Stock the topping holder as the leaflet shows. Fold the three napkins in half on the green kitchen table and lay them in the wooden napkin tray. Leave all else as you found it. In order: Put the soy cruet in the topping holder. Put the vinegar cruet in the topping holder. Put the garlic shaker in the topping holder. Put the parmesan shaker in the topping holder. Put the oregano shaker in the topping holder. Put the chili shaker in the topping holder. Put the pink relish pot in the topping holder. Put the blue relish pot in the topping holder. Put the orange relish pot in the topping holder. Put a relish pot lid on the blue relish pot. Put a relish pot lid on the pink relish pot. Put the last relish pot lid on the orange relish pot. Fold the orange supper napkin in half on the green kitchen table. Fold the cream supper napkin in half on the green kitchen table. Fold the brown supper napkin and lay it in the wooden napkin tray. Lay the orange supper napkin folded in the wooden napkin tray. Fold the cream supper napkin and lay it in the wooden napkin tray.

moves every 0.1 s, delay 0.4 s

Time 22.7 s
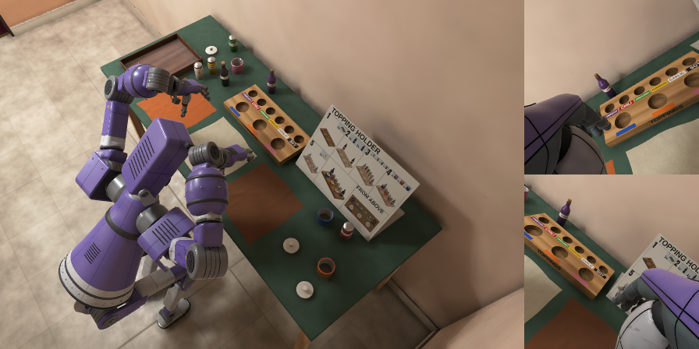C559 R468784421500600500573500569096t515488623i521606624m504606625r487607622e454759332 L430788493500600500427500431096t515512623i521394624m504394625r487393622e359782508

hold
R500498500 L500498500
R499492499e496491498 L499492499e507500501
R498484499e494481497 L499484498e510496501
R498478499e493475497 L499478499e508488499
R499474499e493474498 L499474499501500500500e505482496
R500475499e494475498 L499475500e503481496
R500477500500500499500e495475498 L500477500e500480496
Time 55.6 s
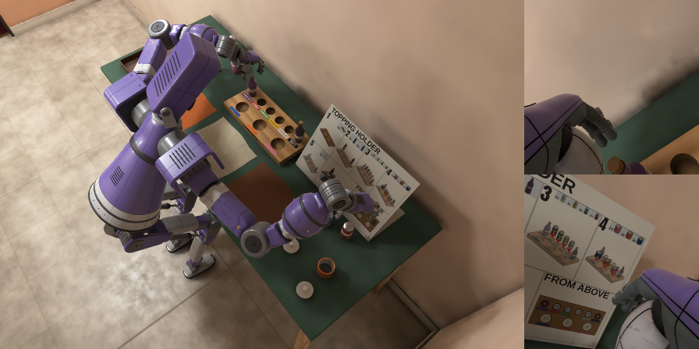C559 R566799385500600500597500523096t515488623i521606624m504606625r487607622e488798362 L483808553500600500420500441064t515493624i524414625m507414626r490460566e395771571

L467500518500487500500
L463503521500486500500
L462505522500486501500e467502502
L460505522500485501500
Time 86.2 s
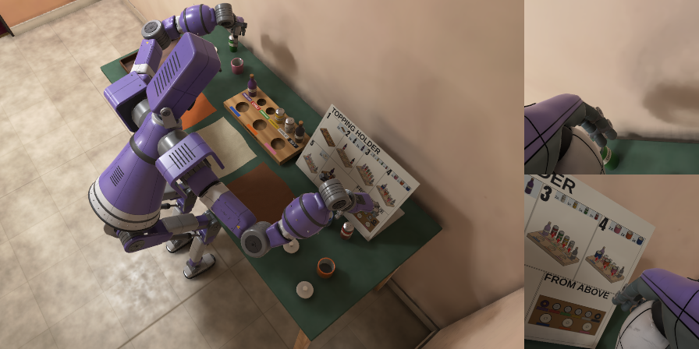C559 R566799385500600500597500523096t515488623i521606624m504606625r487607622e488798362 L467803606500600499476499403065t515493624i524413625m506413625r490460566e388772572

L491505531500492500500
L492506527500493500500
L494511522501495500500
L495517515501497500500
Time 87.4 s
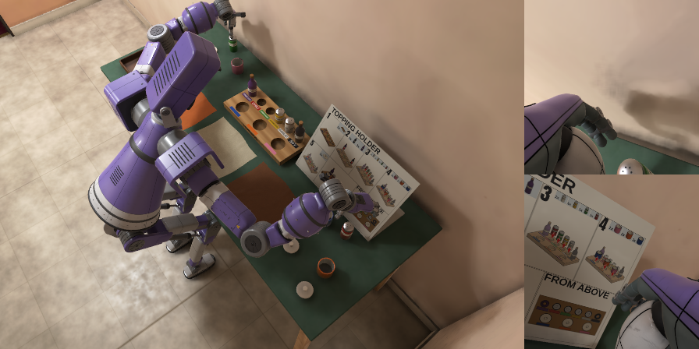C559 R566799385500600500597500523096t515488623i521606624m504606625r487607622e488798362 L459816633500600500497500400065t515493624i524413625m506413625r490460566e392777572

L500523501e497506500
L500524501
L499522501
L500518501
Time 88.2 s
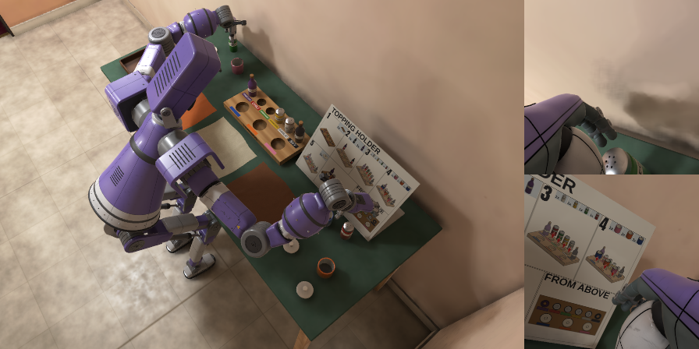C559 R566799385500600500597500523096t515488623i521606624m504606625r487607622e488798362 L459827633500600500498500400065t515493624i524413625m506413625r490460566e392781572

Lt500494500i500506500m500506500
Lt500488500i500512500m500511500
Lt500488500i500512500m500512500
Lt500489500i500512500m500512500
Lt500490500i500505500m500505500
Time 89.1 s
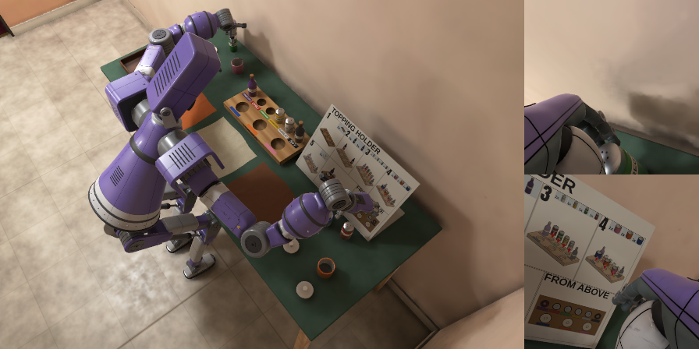C559 R566799385500600500597500523096t515488623i521606624m504606625r487607622e488798362 L459830633500600500498500400036t515480624i524428625m506428626r490460566e392782572

Lt502479495m500509497
Lt501478494i499511497m500511496r500500497
Lr500500497
hold
Li498511498r500500497
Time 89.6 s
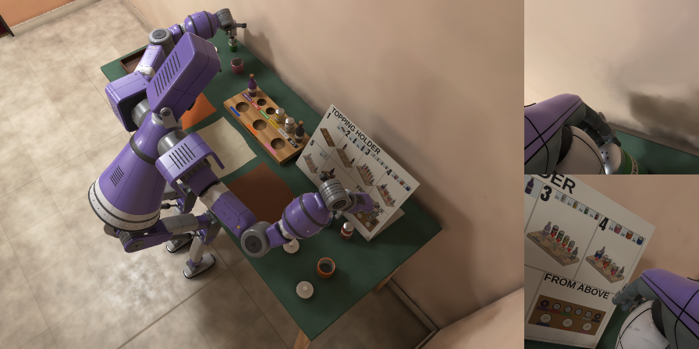C559 R566799385500600500597500523096t515488623i521606624m504606625r487607622e488798362 L459830633500600500498500400033t515478624i524430625m506430625r490460564e392782572

hold
L500493499
L499482499r500499498
L498472499
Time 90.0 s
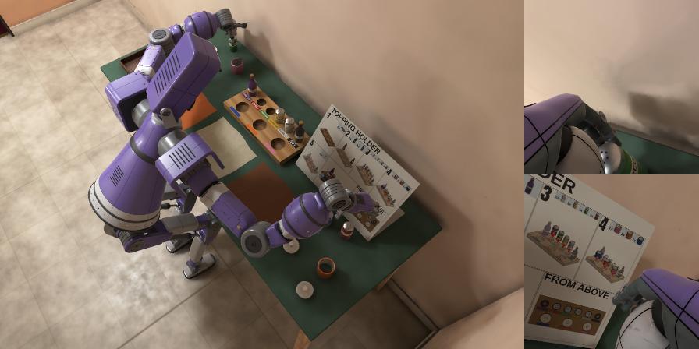C559 R566799385500600500597500523096t515488623i521606624m504606625r487607622e488798362 L459830633500600500498500400033t515478624i524431625m506430625r490460561e392782572

L498468498
L498469497m499511497r500499499
L499471495
L498478489500501500500e495489501
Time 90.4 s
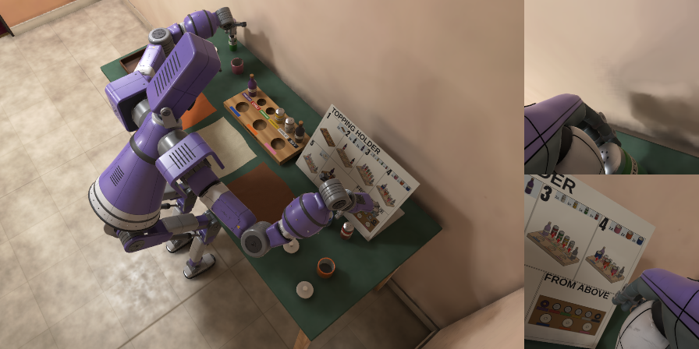C559 R566799385500600500597500523096t515488623i521606624m504606625r487607622e488798362 L459827633500600500498500400033t515478624i524431625m506430625r490459558e391781572

L498485481500504500500e485492501
R500500500 L497492474500506500500
L497497469500507500500
L498499466499507500500
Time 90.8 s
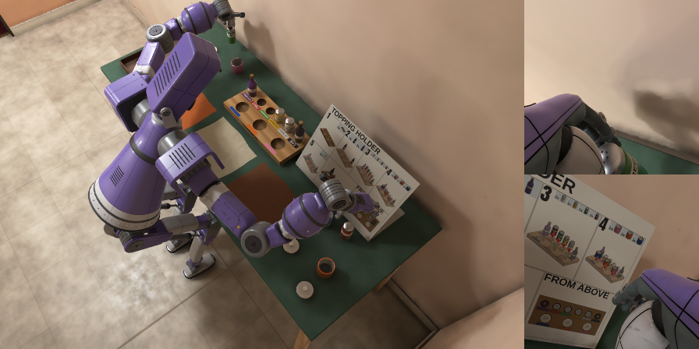C559 R566799385500600500597500523096t515488623i521606624m504606625r487607622e488798362 L458814632500600500498500400033t515478624i524430625m506430625r490458557e391776572

L497500464499508500500
L497500462499508500500
L497501461499508500500
L497501460499509500500
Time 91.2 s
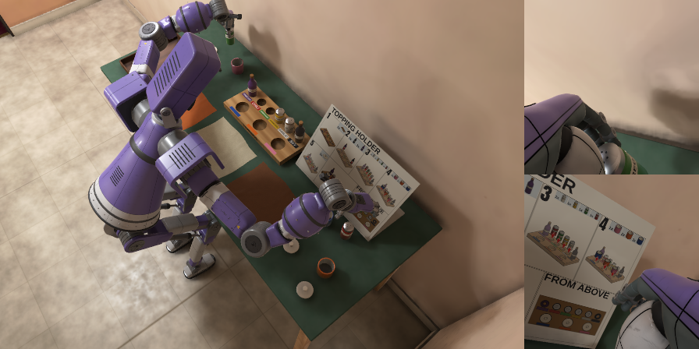C559 R566799385500600500597500523096t515488623i521606624m504606625r487607622e488798362 L457810622500600501490501400033t515478624i524430625m506430625r490458556e383775573

L497500459500509501500e487497499
L497500458500509501500
L497500457499509500500
L496501457499509500500
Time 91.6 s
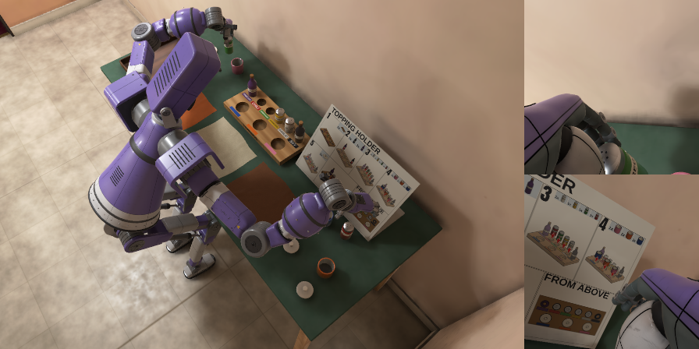C559 R566799385500600500597500523096t515488623i521606624m504606625r487607622e488798362 L456810606501600500479500402033t515478624i524430625m506430625r490458556e376776573

L497499457499510500500
L497500456499510500500
L497500456499510500500
L497500455500510501500e504496501
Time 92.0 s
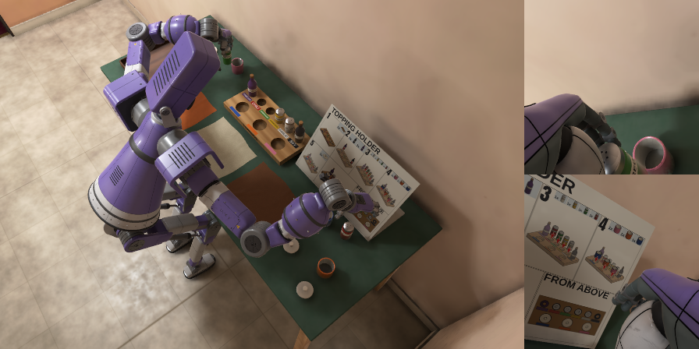C559 R566799384500600500597500523096t515488623i521606624m504606625r487607622e488797362 L454810589500600501466501406033t515478624i524430625m506430625r490458556e371775573

L497500455500510501500e507495501
L499500455499509500500e513494500
L503500457499509500500
L510502460499508501500
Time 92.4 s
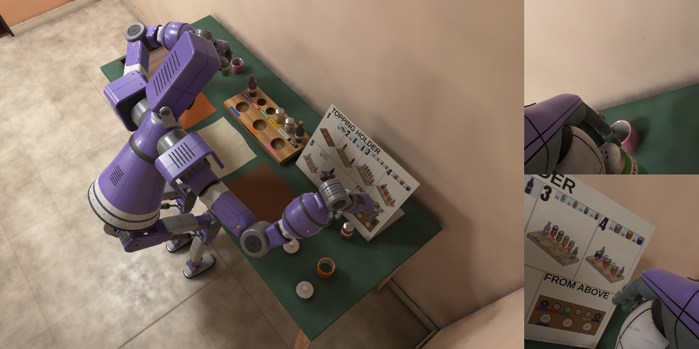C559 R566799385500600500597500523096t515488623i521606624m504606625r487607622e488798362 L453810568501600500452501413033t515478624i524430625m506430625r490458556e371775573

L518503463500507500500
L523503464500506500500
L524503465499506500500
L524503467499506500500e540495492
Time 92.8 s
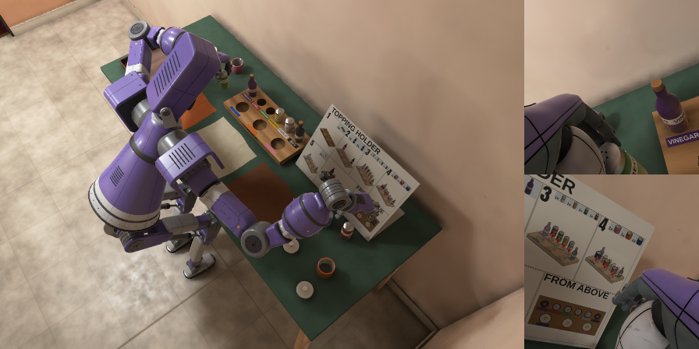C559 R566799385500600500597500523096t515488623i521606624m504606625r487607622e488797362 L452810552501600500442501419033t515478624i524430625m506430625r490458556e375773573

L523503467500506500500
L523503471500506500500
L525503476500506500500
L529502486500505500500
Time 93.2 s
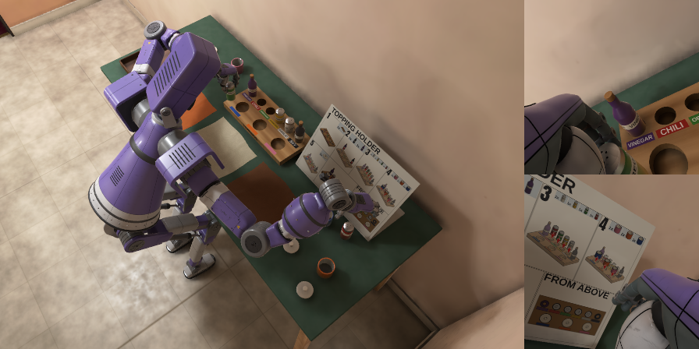C559 R566799385500600500597500523096t515488623i521606624m504606625r487607622e488798362 L461812536500600500434500425033t515478624i524430625m506430625r490458556e392773572

L531502497500504499500
L533502503499504499500
L533501506499505500500e512501494
L532501506500505500500e512500494
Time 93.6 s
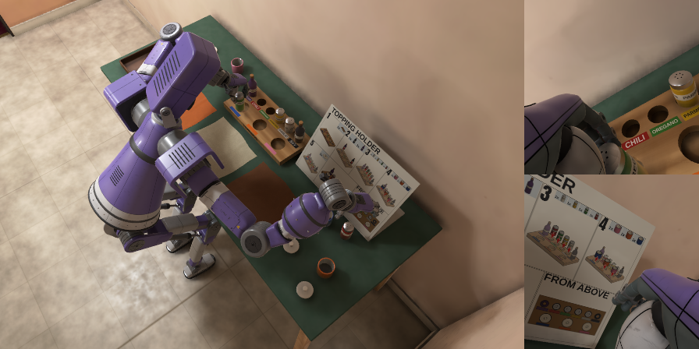C559 R566799385500600500597500523096t515488623i521606624m504606625r487607622e488798362 L471813524500600500428500431033t515478624i524430625m506430625r490458556e408772567

L531500506500504499500e512499493
L530501506500504499500
L527504505500504499500
L522509504500503499500
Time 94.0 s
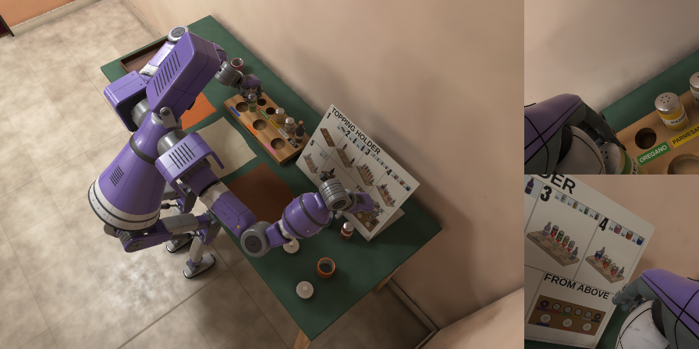C559 R566799385500600500597500523096t515488623i521606624m504606625r487607622e488798362 L485814524500600499424499436033t515478624i524430625m506430625r490458556e415773564

L515515503
L508515502
L503508500
hold
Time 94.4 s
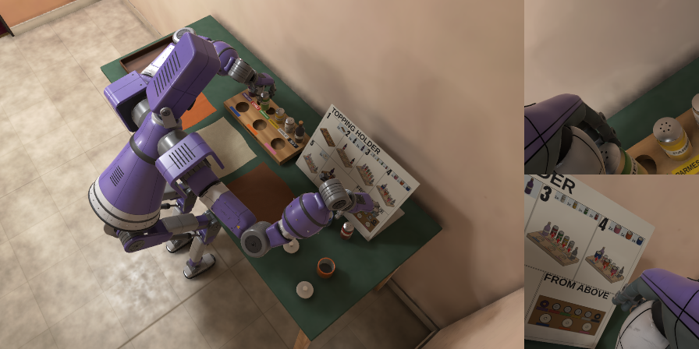C559 R566799385500600500597500523096t515488623i521606624m504606625r487607622e488798362 L499815526500600499419500441033t515478624i524430625m506430625r490458556e421774560

hold
L499501500501501500500
L499504501
L500506500
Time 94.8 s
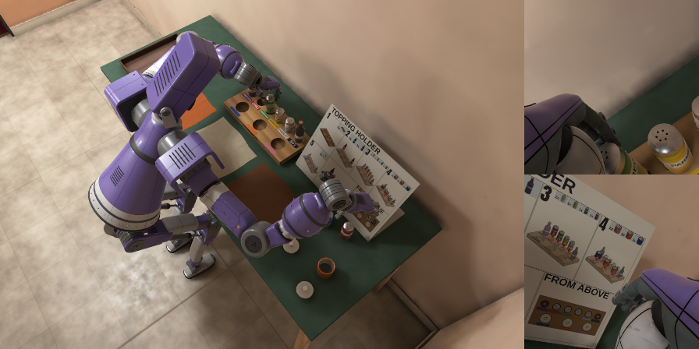C559 R566799385500600500597500523096t515488623i521606624m504606625r487607622e488798362 L502820527500600499419500441033t515478624i524430625m506430625r490458556e422777560

L500507500
L500507500
L500507500
L500507500
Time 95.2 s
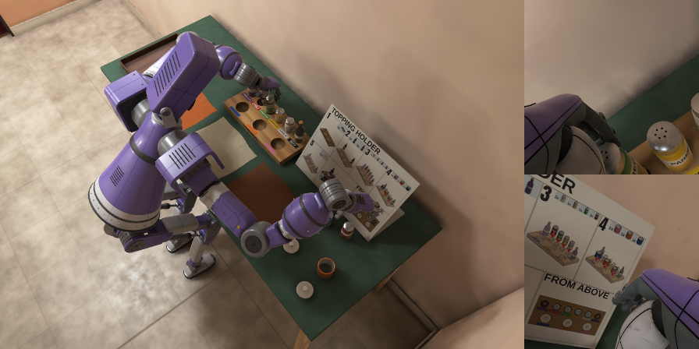C559 R566799385500600500597500523096t515488623i521606624m504606625r487607622e488798362 L502821527500600500419500442033t515478624i524430625m506430625r490458556e422777560

L500506500
L500506500
L500505500
hold
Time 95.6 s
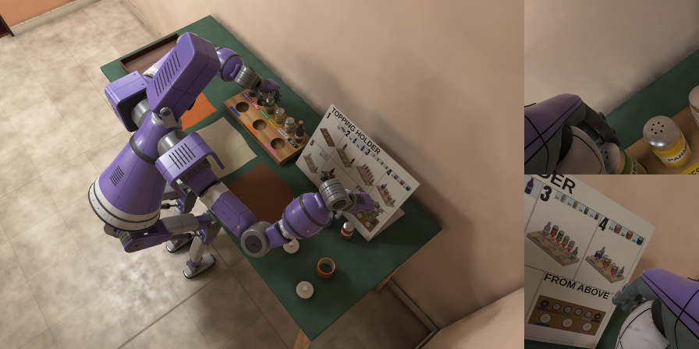C559 R566799385500600500597500523096t515488623i521606624m504606625r487607622e488798362 L502825527500600500418500442033t515478624i524430625m506430625r490458556e422779560

hold
hold
Lt500489498i499506499m500506499
Lt500499500i500501500m500501500
